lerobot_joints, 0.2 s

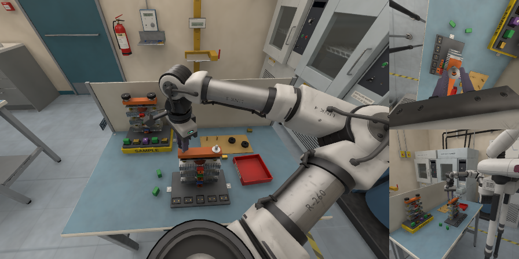R joints 57 110 -70 129 -62 92 -53, 566 79 271, 1 0 -100, 78 63 1, 27. Torso joints 669. Base. Camera 252 8 645, 72 7 -69, 9 -100 0
{"j1.pos": 57.2, "j2.pos": 110.2, "j3.pos": -69.6, "j4.pos": 129.2, "j5.pos": -62.1, "j6.pos": 91.9, "j7.pos": -52.8, "grip.pos": 24, "t1.pos": 668.9, "forward.pos": 0.0, "left.pos": 0.0, "turn_left.pos": 0.0}

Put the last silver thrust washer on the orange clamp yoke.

{"j1.pos": 57.1, "j2.pos": 109.7, "j3.pos": -70.4, "j4.pos": 129.7, "j5.pos": -62.9, "j6.pos": 91.3, "j7.pos": -52.5, "grip.pos": 15, "t1.pos": 668.9, "forward.pos": 0.0, "left.pos": -0.1, "turn_left.pos": 0.0}
